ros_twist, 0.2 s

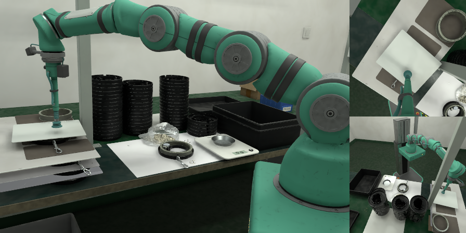R 805 -175 131, 0 0 -100, 0 -100 0, 40. Camera 205 650 467, 24 -93 -28, -96 -27 5

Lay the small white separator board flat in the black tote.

twist: {linear: {x: -0.001, y: 0.003, z: -0.048}, angular: {x: 0.00, y: 0.01, z: 0.00}}
gripper: {position: 0.000}
